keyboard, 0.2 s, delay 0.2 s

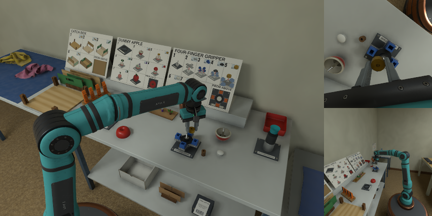R 122 745 794, 0 100 0, -96 0 -27, 32. Base. Camera 891, -2 61 79, 100 3 0

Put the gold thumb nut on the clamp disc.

> a1 f5 x31
